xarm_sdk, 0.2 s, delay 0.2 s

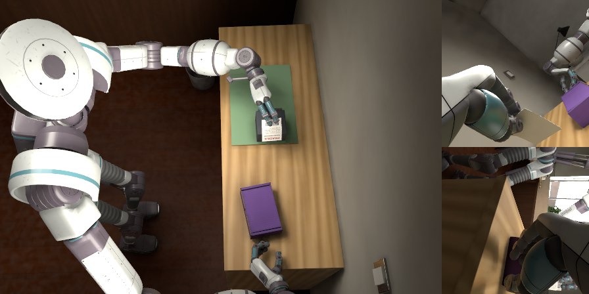R 679 -317 845, 39 71 -58, -88 48 0, 29, tips 21 33 153, 30 83 155, 6 83 154. L 698 148 1001, 39 -63 -67, -7 71 -70, 0, tips 21 -50 153, 30 -64 155, 5 -67 154. Base. Camera 537 -596 2393, -2 42 -91, 100 -2 -3
right.set_servo_cartesian([678.8, -317.1, 845.2, -179.7, 54.3, -118.2])
right.set_gripper_position(210)
right.move_thumb(21.4, 33.0, 153.2)
right.move_index(29.9, 82.7, 154.7)
right.move_middle(5.7, 82.8, 154.5)
left.set_servo_cartesian([698.2, 148.4, 1001.1, -133.7, 13.7, -160.6])
left.set_gripper_position(0)
left.move_thumb(21.3, -49.5, 152.8)
left.move_index(29.9, -63.8, 154.6)
left.move_middle(5.4, -67.4, 154.3)
base.move(0.0, 0.0, 0.0)

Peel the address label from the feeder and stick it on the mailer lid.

right.set_servo_cartesian([678.8, -317.2, 846.0, -179.6, 54.3, -118.1])
right.move_thumb(21.5, 32.6, 153.6)
right.move_index(29.9, 82.3, 154.9)
right.move_middle(5.8, 82.9, 154.5)
left.set_servo_cartesian([671.9, 53.2, 999.2, -133.6, 14.1, -152.4])
left.move_thumb(22.8, -64.4, 147.6)
left.move_index(28.9, -53.5, 150.4)
left.move_middle(5.8, -62.2, 151.9)
